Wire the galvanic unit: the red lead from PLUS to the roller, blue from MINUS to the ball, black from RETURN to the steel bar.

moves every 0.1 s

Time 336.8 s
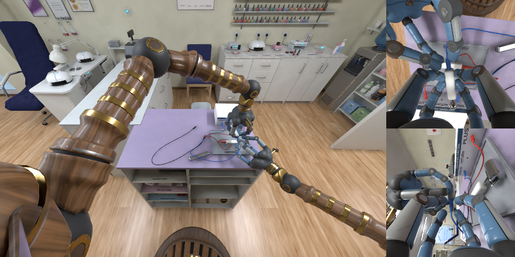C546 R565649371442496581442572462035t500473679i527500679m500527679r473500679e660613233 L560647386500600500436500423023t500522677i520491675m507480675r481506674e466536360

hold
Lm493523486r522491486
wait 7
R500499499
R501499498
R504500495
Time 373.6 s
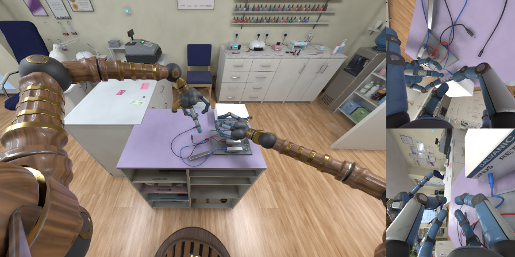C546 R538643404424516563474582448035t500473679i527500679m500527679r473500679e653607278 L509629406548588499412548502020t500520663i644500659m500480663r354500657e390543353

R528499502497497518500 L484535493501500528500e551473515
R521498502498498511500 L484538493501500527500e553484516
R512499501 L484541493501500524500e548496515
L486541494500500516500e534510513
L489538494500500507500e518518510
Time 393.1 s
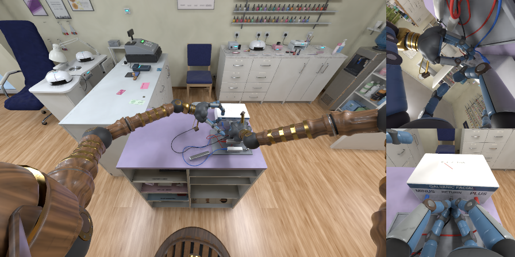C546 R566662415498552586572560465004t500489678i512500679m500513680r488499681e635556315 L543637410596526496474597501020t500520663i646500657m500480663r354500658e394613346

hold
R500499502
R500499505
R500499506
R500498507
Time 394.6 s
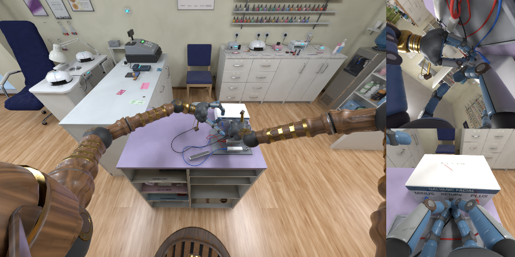C546 R566662417498552585572560465004t500489678i511501679m500513680r487499681e634556317 L543637410596526496474597501020t500520663i646500657m500480663r354500658e395613346

R500499500
hold
hold
hold
hold
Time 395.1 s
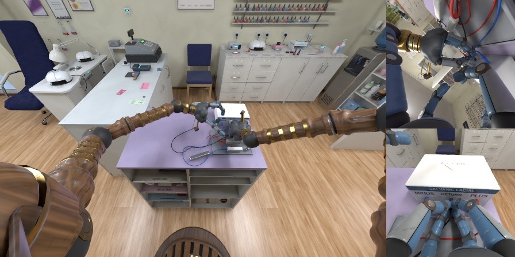C546 R566662417498552586572560465004t500489678i511501679m500513680r487499681e634556316 L543637410596526496474597501020t500520663i646500657m500480663r354500658e394613346

R499499499
R499499498
Rt500508495i486500492m500485491r517501490
Rt500506497i489500494m500487493r515501492
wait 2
Rt500505497i491500495m499490494r512501493 L496500500
Rt500497499i500500498m499499497r502501496 L491502502501501501500
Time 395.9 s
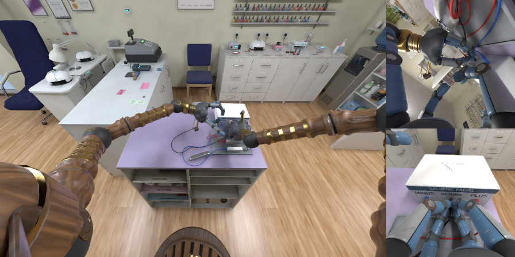C546 R566662417498551586572561465005t500488679i512500679m501513680r487499681e634556316 L543637410596526497474596501020t500520663i646500657m500480663r354500658e394613346

Rt500488500i511500500m499510499r490501498 L484502505504504505500e500488505
Rt500485501i515500500m499514500r486501499 L478502507507508510500e500474512
Rt500488501i514500501m500514501r485501500 L475501508510512516500e504461519
Ri508500500m500508500r491501500 L476500508513515520500e510452523
Ri503500500m500503500r496501500 L476498509514517522500e516447524
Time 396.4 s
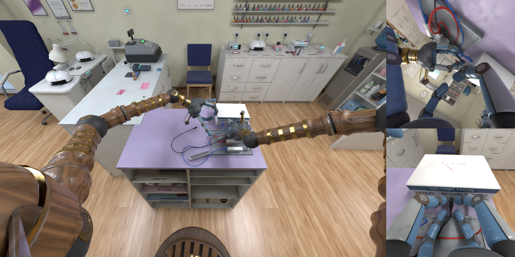C546 R566662416498552586572560465034t500473679i527500679m500527679r473500678e634556316 L531640414587548486455587522020t500520663i646500657m500480663r354500658e394598352

L477499508514517523500e520447522
Rr499500501 L477499508514517523500e524450520
L477499507514517524500e526451517
R500498498m500499500r500500501 L477500507514516524500e528454515
R501495497r501500500 L477502507514515525500e528457511
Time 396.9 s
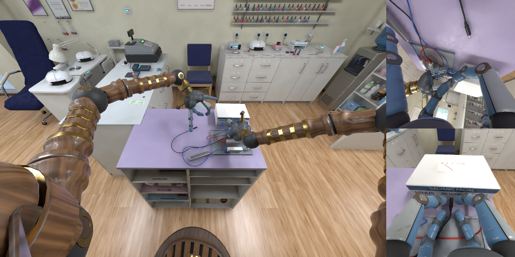C546 R566662416498552586572560465035t500473679i527500679m500528679r472500679e634556316 L516642419553583481438553558020t500520663i646500657m500480663r354500658e403571360

R501491494 L478505506514514526500e531462510
R500487491 L480508506513514525500e533466508
R501480487 L483516504513513525500
R501473484 L486524503512512524500
R501472483 L492531501508508516500
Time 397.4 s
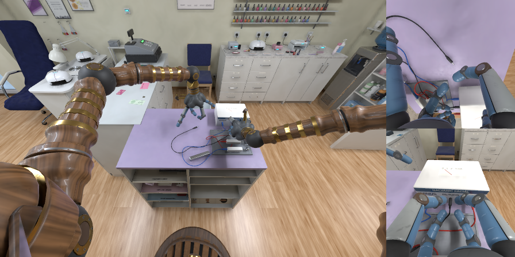C546 R567655412498551586572561465035t500473679i527500679m500527679r472500679e636547312 L505648423511599494441511580020t500520663i646500657m500480663r354500658e417554364

R500475484e509488488 L496533500504503508500e518512504
R499483489e512501488 L497525499502501503500e512511504
R499491494e508506493 L499512499
R500495498e504505497 L499505499
hold
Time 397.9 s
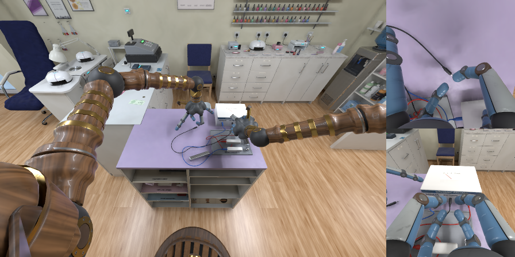C546 R567645406498552586572560465035t500473679i527500679m500527679r472500679e641545306 L502661423500600499445501583020t500520663i646500657m500480663r354500658e421558365

R499499499
hold
L500500499
L501505498500501500500
L501512497
L501519497501502500500
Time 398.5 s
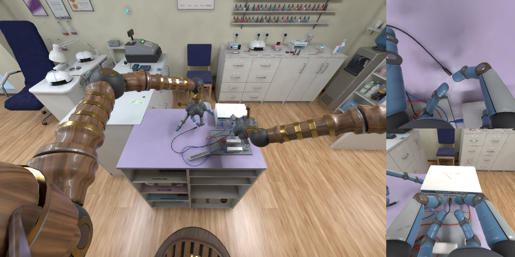C546 R567645406498552586572561465035t500473679i527500679m500527679r472500679e641545307 L503663423500600499446501584020t500520663i646500657m500480663r354500658e422560365

L502522498501503500500
L501519498e509514502
L500514498e507510502
L500507499e505507501
L499503499
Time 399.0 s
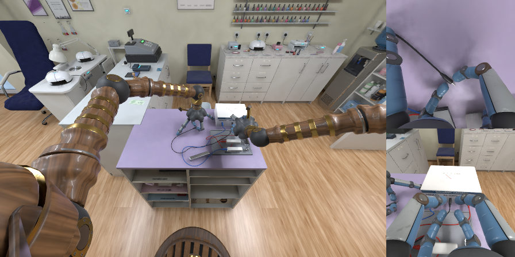C546 R567645406498552586572561465035t500473679i527500679m500527679r472500679e641545306 L504674423500600500448500585020t500520663i646500657m500480663r354500658e424565366

hold
Lt500497500m500502500
Lt500495500m500505500
Lt500495500
Lt500495500m500505500
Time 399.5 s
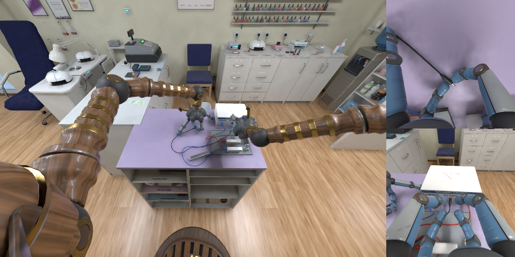C546 R567645406498552586572561465035t500473679i527500679m500527679r472500679e641545306 L504674423500600500448500585012t500516663i646500657m500484663r354500658e424565366

Lt500495500m500505500
Lt500495500m500505500
Lt500500499m500501499
Lt500498497i498500501m500505495r502500502
Lt500494495i495500505m500510492r507500506
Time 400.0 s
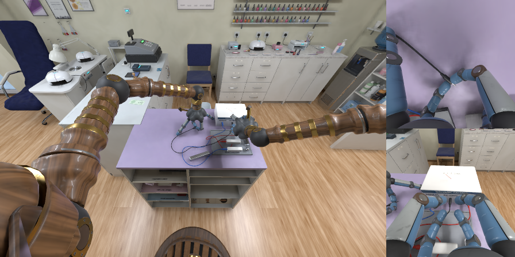C546 R567645406498551586572561465035t500473679i527500679m500527679r472500679e641545306 L504674423500600500448500585006t500512663i646500658m500486663r354500658e424565366

Lt500492494i493500506m500512491r508500506
Li492500506r508500506
Lt500494495i492500506m500510493r508500506
Lt500494496i492500506m500509494r508500505
Lt500495496i492500506m500508494r508500505
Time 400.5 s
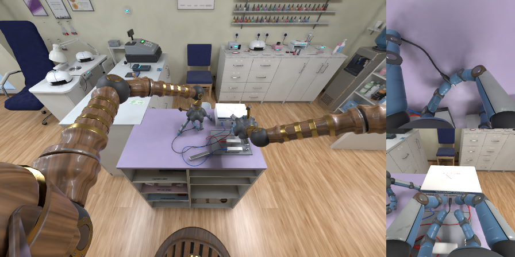C546 R567645406498551586572561465035t500473679i527500679m500527679r472500679e641545307 L504674423500600500448500585004t500511662i639500663m500488662r365500666e424565366

Lt500497498i492500506m500504497r508500505
Lm500504498r505500503
Li493500505r503500502
Lt500497498i495500504r501500501
Li495500503r500500501
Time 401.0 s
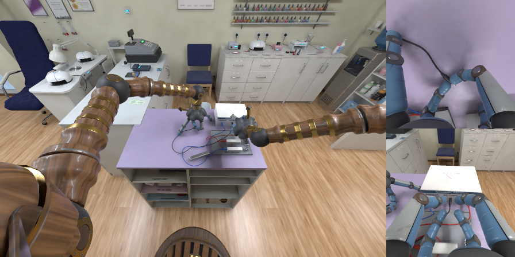C546 R567645406498551586572561465035t500473679i527500679m500527679r472500679e641545307 L504673423500600500448500585004t500511662i638500664m500488662r367500667e424565366

Lm500506496r501500501
L500500499t500496497i495500504r503500502
L500498499t500495497i492500506m500507495r505500503
L500493499m500508494r506500504
R499499499 L500487499t500494496i494500504m500509494r506500504
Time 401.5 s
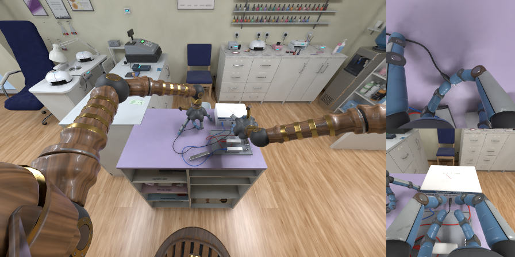C546 R567645406498552586572561465035t500473679i527500679m500527679r472500679e641545306 L504671423500600500448500585004t500511663i632500669m500488662r371500670e423564366

R496499499500500501500 L500477499i495500503m500510493r506500503
R491498499500500503500 L501470499498499499500t500493495i495500503m500511492r505500503e502489500
R486497500500501509500 L502472499490494493500i494500504r505500503e500500500
R483497501500502517500 L503478500482488486500t500492494i493500504m500512491r505500503
R482498501500503524500 L501484500478485482500
